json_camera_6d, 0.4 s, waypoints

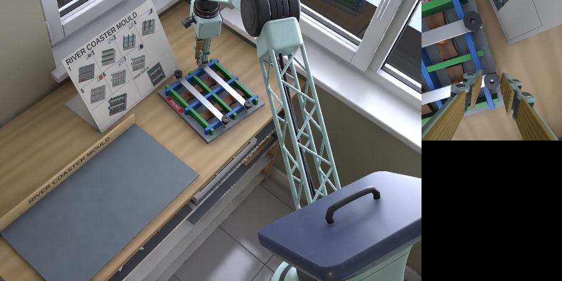R -37 -315 1904, -9 55 83, -28 -81 51, 38. Camera 2289, 9 -55 -83
{"arm": {"position": [-0.037, -0.315, 1.904], "rotation": [-0.954, 0.188, -0.232, -0.284, -0.812, 0.510], "gripper": 0.038}}

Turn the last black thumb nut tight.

{"arm": {"position": [-0.037, -0.315, 1.904], "rotation": [-0.846, 0.395, -0.358, -0.525, -0.734, 0.431], "gripper": 0.038}}
